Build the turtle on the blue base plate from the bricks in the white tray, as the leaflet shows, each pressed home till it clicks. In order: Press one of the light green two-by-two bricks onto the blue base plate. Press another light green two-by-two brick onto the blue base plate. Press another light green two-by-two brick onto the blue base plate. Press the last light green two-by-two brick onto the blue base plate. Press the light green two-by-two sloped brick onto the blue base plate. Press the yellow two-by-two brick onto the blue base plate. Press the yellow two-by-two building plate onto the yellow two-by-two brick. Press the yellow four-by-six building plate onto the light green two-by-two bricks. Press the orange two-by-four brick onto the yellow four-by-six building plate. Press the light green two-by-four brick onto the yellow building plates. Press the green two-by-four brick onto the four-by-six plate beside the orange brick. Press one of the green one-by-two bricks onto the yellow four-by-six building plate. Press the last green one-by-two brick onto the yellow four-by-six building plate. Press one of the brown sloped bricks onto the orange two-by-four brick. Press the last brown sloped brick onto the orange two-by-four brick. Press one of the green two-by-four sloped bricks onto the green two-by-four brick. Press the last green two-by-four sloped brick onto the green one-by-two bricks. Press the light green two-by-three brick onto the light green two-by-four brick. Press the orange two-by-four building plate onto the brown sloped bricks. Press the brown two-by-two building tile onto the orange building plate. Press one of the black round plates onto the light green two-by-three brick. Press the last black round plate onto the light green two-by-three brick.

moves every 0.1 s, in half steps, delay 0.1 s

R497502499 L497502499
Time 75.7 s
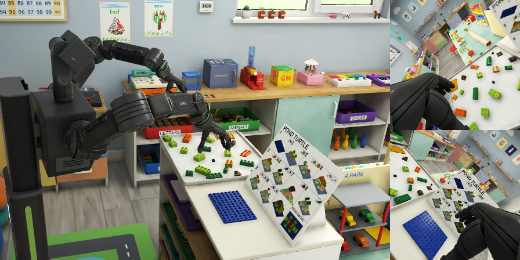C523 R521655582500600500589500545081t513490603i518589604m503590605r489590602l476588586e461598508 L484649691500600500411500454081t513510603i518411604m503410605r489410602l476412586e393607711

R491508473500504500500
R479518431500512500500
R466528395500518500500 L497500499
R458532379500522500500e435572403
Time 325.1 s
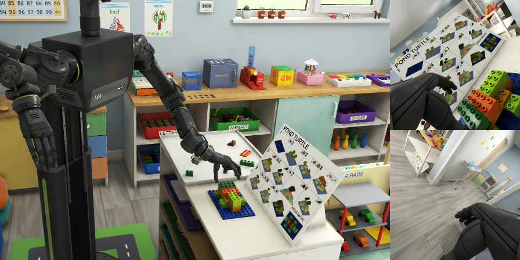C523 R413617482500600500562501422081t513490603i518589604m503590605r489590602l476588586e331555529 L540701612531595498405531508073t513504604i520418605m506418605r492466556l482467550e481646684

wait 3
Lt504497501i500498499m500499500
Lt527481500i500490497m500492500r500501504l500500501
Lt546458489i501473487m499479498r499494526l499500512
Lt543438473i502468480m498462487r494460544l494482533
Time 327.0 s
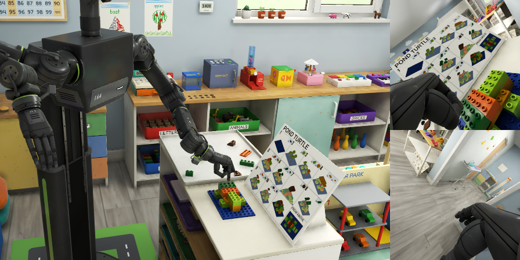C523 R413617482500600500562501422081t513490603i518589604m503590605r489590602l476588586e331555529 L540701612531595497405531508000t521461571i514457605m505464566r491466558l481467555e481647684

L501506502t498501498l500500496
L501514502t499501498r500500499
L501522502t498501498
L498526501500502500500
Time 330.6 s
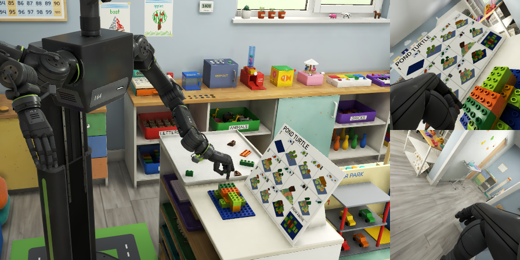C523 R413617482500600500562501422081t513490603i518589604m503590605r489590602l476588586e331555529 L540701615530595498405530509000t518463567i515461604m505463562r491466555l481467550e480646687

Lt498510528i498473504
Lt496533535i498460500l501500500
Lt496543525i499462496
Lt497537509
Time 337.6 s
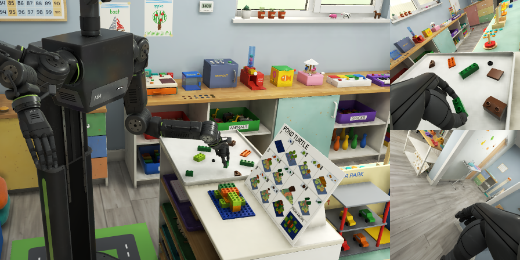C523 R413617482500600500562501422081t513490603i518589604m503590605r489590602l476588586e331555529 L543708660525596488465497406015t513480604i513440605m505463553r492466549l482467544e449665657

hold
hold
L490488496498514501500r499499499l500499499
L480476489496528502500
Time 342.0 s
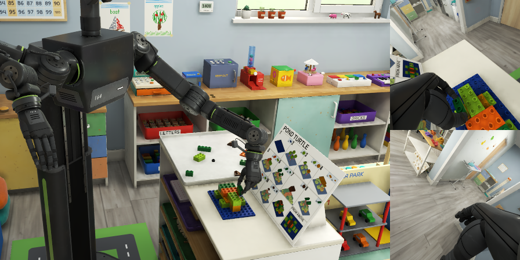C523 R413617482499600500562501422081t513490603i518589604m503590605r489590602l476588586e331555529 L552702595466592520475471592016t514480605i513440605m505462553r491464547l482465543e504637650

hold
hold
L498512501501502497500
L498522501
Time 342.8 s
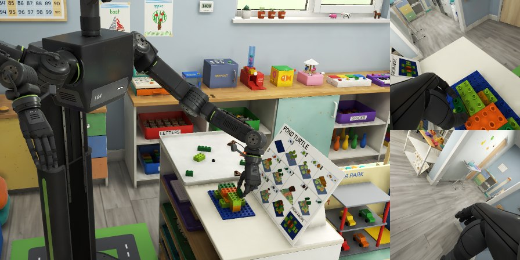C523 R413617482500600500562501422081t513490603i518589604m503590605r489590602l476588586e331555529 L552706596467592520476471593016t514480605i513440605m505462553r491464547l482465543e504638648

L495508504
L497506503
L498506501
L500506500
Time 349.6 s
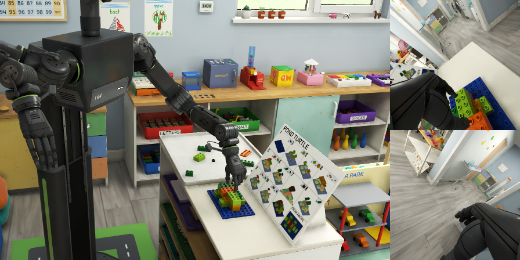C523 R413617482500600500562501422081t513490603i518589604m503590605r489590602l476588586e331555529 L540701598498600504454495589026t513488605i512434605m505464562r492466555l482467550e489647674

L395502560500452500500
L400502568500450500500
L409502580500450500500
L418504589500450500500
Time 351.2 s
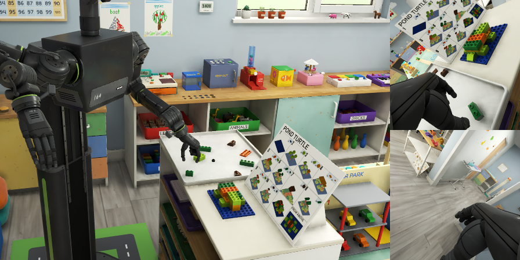C523 R412617482500600500562500422081t513490603i518589604m503590605r489590602l476588586e331555529 L504703650496600500401496514026t513488605i512434605m505464562r492466555l482467550e432639706

hold
L500502500
L500512496
L499532487499498498500
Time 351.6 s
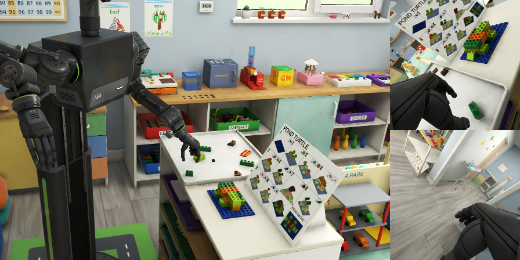C523 R413617482500600500562500422081t513490603i518589604m503590605r489590602l476588586e331555529 L504703650496600501401496513026t513488605i512434605m505464562r492466555l482467550e432639706

L500548485
L499556487
L500550494
L499540498
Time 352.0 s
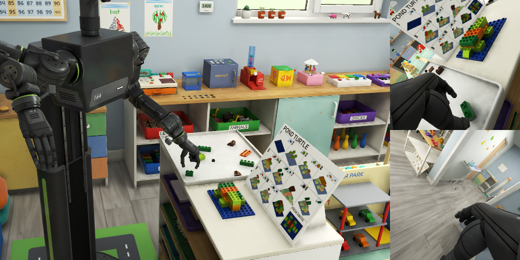C523 R413617482500600500562500422081t513490603i518589604m503590605r489590602l476588586e331555529 L504709648497600500401497512026t513488605i512434605m505464562r492466555l482467550e431643702

L500528500
L501520502
L501514502
hold
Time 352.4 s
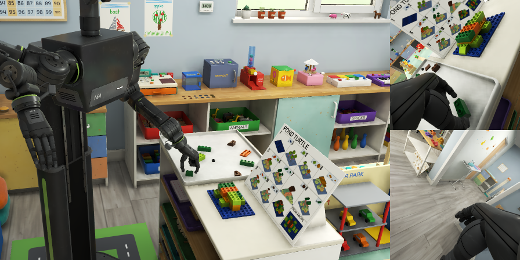C523 R413617482500600500562500422081t513490603i518589604m503590605r489590602l476588586e331555529 L504715648497600500401497512026t513488605i512434605m505464562r492466555l482467550e430645700

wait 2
Lt500496500i500503500
Lt500494500i500505500
Lt500494500i500505500
Lt500494500i500505500
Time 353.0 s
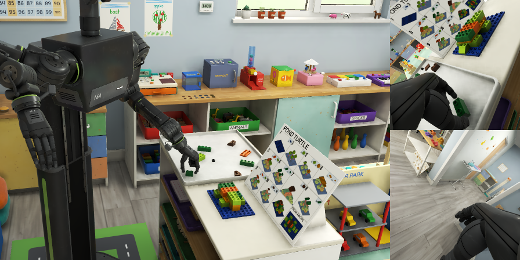C523 R413617482500600500562500422081t513490603i518589604m503590605r489590602l476588586e331555529 L504715648497600500401497512022t513485605i512436605m505464562r492466555l482467550e430645699

Lt500495500i500505500
Lt500500499i500503500
Lt500496499i501505499
Lt500491498i501509498m500500498r500500498l500500498
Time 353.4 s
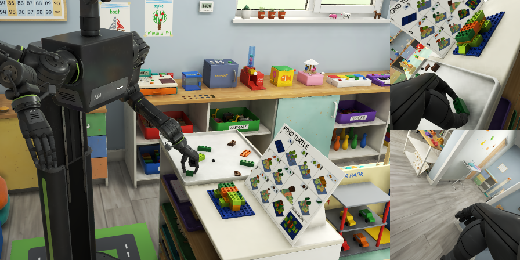C523 R413617482500600500562500422081t513490603i518589604m503590605r489590602l476588586e331555529 L504715648497600500401497512017t513481605i512440606m505464562r492466555l482467550e430645699

Lt501487497i502511497m500500497
Lt501487497r500500498l501500498
Lt501487497i501511497m500500497r500500498l501499498
L500498500m500500497r500500498
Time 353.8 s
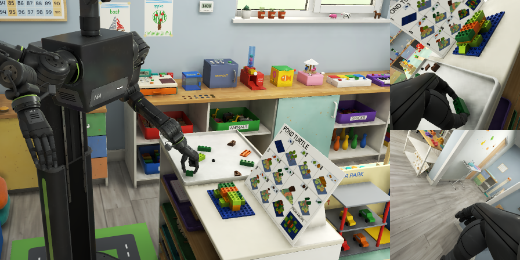C523 R413617482500600500562500422081t513490603i518589604m503590605r489590602l476588586e331555529 L504715648497600500401497512015t513480604i513441605m505464560r492466553l482467548e430645699

L500494500r500500498l500500498
L500488500m500500497r500500498l500500498
L500484500
L500478500m500500497r500500498l500500498e506488515
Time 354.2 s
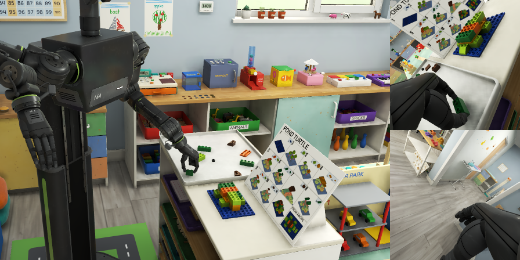C523 R413617482500600500562500422081t513490603i518589604m503590605r489590602l476588586e331555529 L504714648497600501401497512015t513480604i512441605m505464556r492466551l482467546e430645700

L501474502
L501470502m500499498r500499498l500499499
L501470502
L500478500
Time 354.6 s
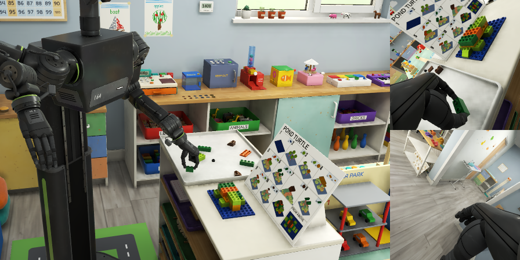C523 R413617482500600500562500422081t513490603i518589604m503590605r489590602l476588586e331555529 L504709648497600500401497512015t513480604i512441605m505463553r492466549l482466544e431643702

hold
Lr500499499l500499499
hold
hold
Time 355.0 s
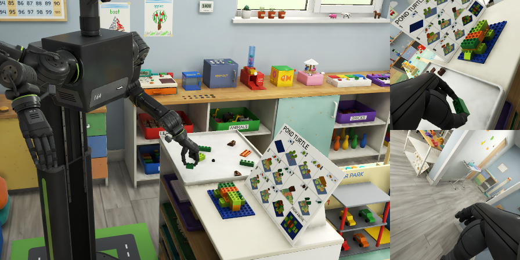C523 R413617482500600500562500422081t513490603i518589604m503590605r489590602l476588586e331555529 L503706648497600500401497512016t513480604i512441605m505463553r492464548l482465543e431642703

hold
L512488497501508502500
L525472492500518504500
L550464484500530506500
L570468476501536508500
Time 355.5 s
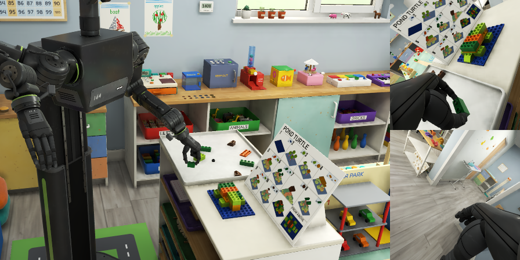C523 R412617482500600500562500422081t513490603i518589604m503590605r489590602l476588586e331555529 L506703647495600501402495518016t513480604i512441605m505463553r492464547l482465543e434641705

L583476466502542510500
L589482458505544511500
L588486451505544511500
L585490444504544509500
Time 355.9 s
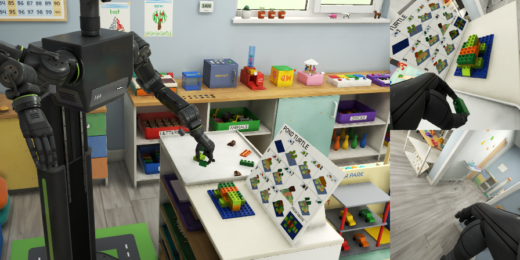C523 R413617482500600500562500422081t513490603i518589604m503590605r489590602l476588586e331555529 L519699641490599505409489541016t513480604i512441605m505463553r492464547l482465543e455638708

L578492436504544509500
L570496428503544507500
L562496419505544507500
L552496410505546507500
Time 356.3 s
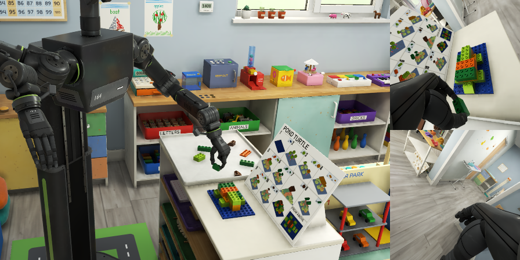C523 R413617482500600500562500422081t513490603i518589604m503590605r489590602l476588586e331555529 L532698631487599511423483562016t513480604i512441605m505463553r492464547l482465543e474638701

L539494404507546506500
L529494400507546506500
L518496400507546506500
L511500399507544506500
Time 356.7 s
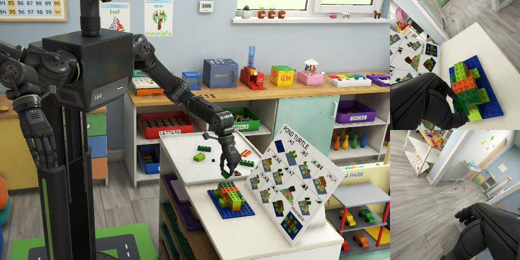C523 R413617482499600500562500422081t513490603i518589604m503590605r489590602l476588586e331555529 L539697615487597519443477579016t513480604i512441605m505463553r492464547l482465543e486642687

L500504399508544503500
L495508403508542503500
L492520421507536501500
L493528445504526500500
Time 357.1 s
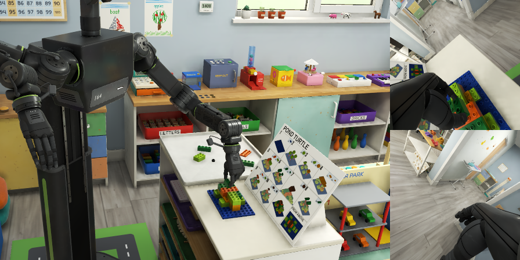C523 R413617482499600500562501422081t513490603i518589604m503590605r489590602l476588586e331555529 L539698598489596527466471590016t513480604i512441605m505463553r492464547l482465543e494644670

L492524471503516501500
L495514489
hold
L498502501499500498500
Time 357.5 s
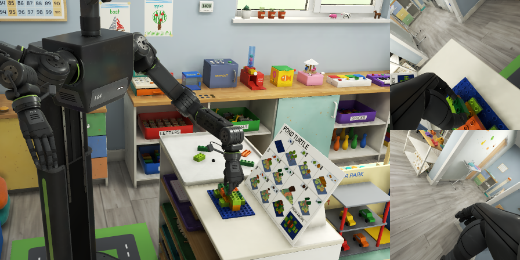C523 R413617482500600500562501422081t513490603i518589604m503590605r489590602l476588586e331555529 L538701593491595529475469592016t513480604i512441605m505463553r492464547l482465543e496645662

hold
hold
hold
L501512502
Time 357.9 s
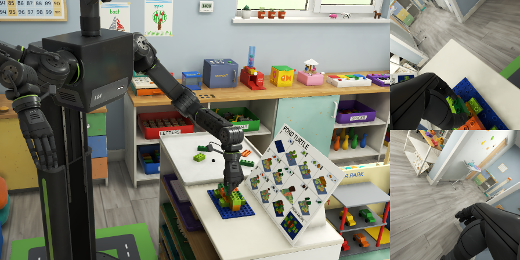C523 R413617482500600500562501422081t513490603i518589604m503590605r489590602l476588586e331555529 L538701593492595529475470592016t513480604i512441605m505463553r492464547l482465543e496645662

L501522502
L499528503
L499528503
L500522506
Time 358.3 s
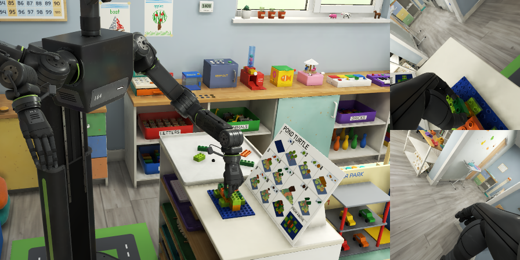C523 R413617482500600500562501422081t513490603i518589604m503590605r489590602l476588586e331555529 L538705593492595529475470592016t513480604i512441605m505463553r492464547l482465543e495645661

L503516507
hold
hold
L499504503
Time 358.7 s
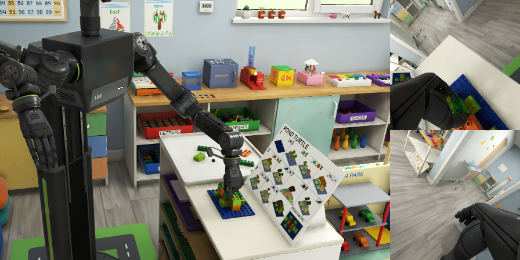C523 R413617482500600500562501422081t513490603i518589604m503590605r489590602l476588586e331555529 L539707594492595529475470592016t513480604i512441605m505463553r492464547l482465543e495646661

L499506503
L499508503
L499508503
hold
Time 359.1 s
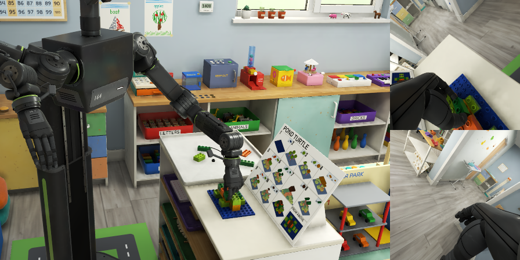C523 R413617482500600500562501422081t513490603i518589604m503590605r489590602l476588586e331555529 L539708594492595529475470592016t513480604i512441605m505463553r492464547l482465543e495646661

hold
hold
Lt500494499i501506499
Lt500501500i500501500
Li500499500
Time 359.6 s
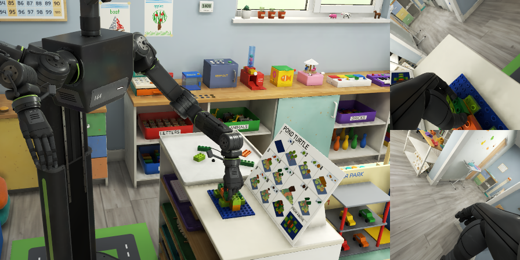C523 R413617482500600500562501422081t513490603i518589604m503590605r489590602l476588586e331555529 L539708594492595529475470592016t513480604i512440605m505463553r492464547l482465543e495646661

Lt500502500i500498500
Lt500502500i500498500
hold
Lt500503500
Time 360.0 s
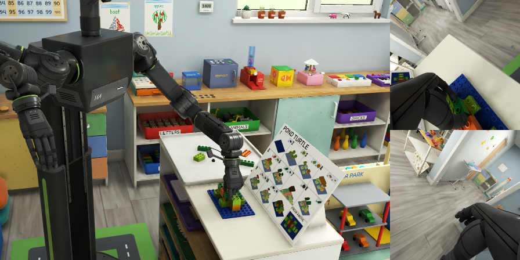C523 R413617482500600500562501422081t513490603i518589604m503590605r489590602l476588586e331555529 L539708594492595529475470592018t513481604i512438605m505463553r492464547l482465543e495646661

hold
Lt500503500
hold
hold
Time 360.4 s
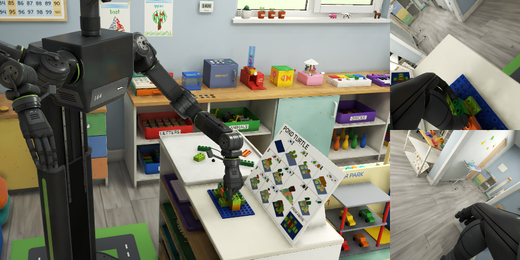C523 R413617482500600500562501422081t513490603i518589604m503590605r489590602l476588586e331555529 L539708594492595529475470592021t513484604i512438605m505463553r492464547l482465543e495646661

L500500500
L500494500
L498486501
L500482500490502497500m500501503r500500501l500501502
L502484495478502494500m500500505r500503503l500501503
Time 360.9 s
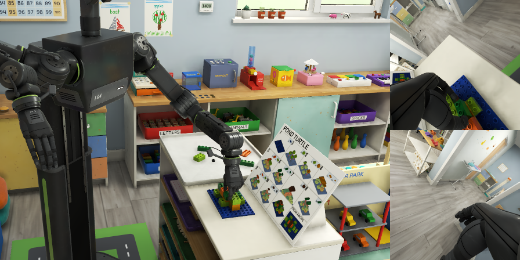C523 R413617482500600500562501422081t513490603i518589604m503590605r489590602l476588586e331555529 L539707593492595529475470592022t512485604i512438605m505463553r492464547l482465543e495646661

L506488487466500490500i500499500m500500505r500502505l501502505
L508490477461500490500m500500505r500501503l500501502
L508492477466500490500i501499500m500500505r500500502l501502503
Lr500500502
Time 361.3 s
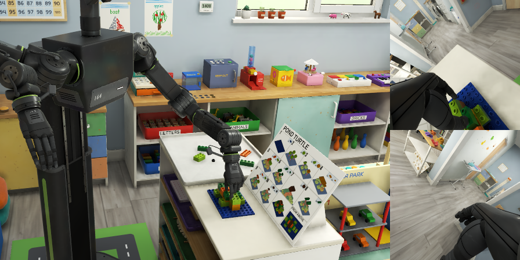C523 R413617482500600500562501422081t513490603i518589604m503590605r489590602l476588586e331555529 L540704590497599511474488596022t512485604i512437605m505463559r492466552l482467547e493647665

hold
Lr500500502l500500501
Lr500500502
Ll500500501
hold
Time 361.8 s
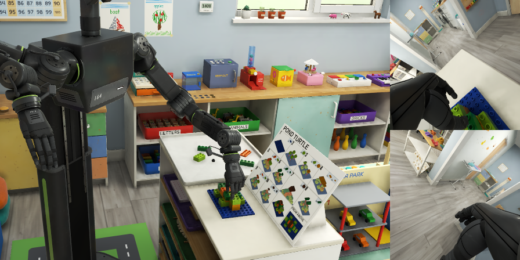C523 R413617482500600500562501422081t513490603i518589604m503590605r489590602l476588586e331555529 L541704588499600505474495596022t512485604i513437605m505463562r492467555l482468549e491647666

L497506503500498500500l500499501
L496510506
L496510506
L498508505
L500506504
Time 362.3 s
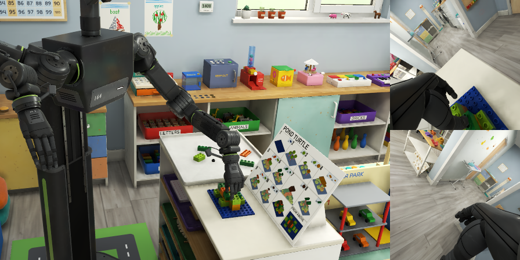C523 R413617482500600500562501422081t513490603i518589604m503590605r489590602l476588586e331555529 L540705589499600505473495596022t512485604i513437605m505463562r492467555l482467550e491648666

L500506504
L499506507
L499506507
L499508507
